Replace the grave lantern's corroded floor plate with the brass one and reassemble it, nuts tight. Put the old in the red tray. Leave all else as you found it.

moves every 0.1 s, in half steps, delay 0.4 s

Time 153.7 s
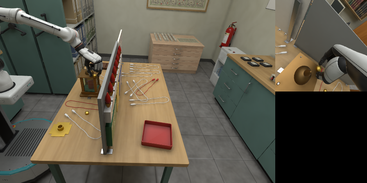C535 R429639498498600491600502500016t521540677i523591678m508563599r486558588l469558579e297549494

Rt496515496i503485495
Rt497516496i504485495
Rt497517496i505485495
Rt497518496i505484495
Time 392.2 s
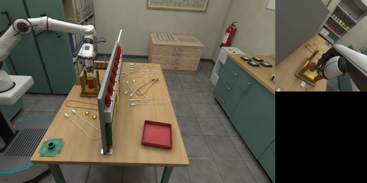C535 R416647523500600492500492400000t522556676i534576678m509576676r485561579l469560572e318569519

hold
R499498498
Ri498493497m499495498
hold
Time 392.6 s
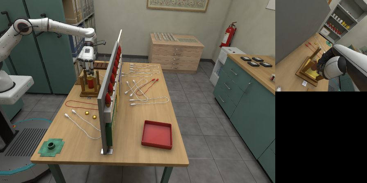C535 R416650523500600493500493400000t522556676i534576678m509576676r485561579l469560572e318570519

hold
R499498498500500500500
hold
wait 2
Rt501510497i499495498m500496499
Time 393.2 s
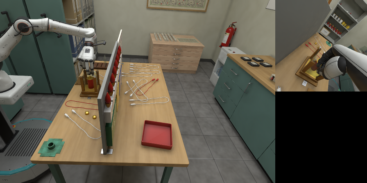C535 R416650523500600493500493400000t522556676i534576678m509576676r485561579l469560572e318570519

Rt500503499i500498499m500499499r501500500l499500500
Rt500499500i500501500m500501500
Rt500499500i500501500m500501500
Rt500498500i500502500m500502500
Rt500498500i500503500m500503500r499500500l501500500
Rt500494500i500507500m500507500r499499502l501500502
Rt500493500i500508500m500507501r499499505l502496504
Rr500498505l502495506
Rm500503501r500498509l501498505
